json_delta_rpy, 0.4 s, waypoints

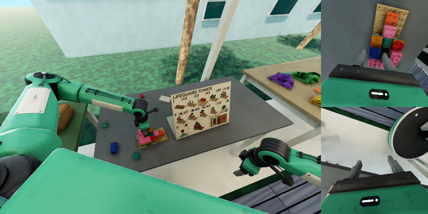R 361 -326 79, 0 -1 -100, -84 54 -1, 80. L 435 206 74, 0 0 -100, -82 -58 -1, 48. Base. Head 15 48. Camera 130 20 668, 65 17 -74, 26 -97 0

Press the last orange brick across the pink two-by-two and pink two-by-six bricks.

{"right": {"position": {"x": 0.1, "y": 0.3, "z": -0.5}, "rotation": {"roll": 0.0, "pitch": 0.1, "yaw": 0.0}}, "left": {"position": {"x": 11.1, "y": 24.2, "z": 34.6}, "rotation": {"roll": -0.2, "pitch": -0.1, "yaw": 11.4}}, "base": {"forward": -0.1, "left": 0.0, "turn_left": 0.0}, "head": {"pan": -0.1, "tilt": 0.0}}
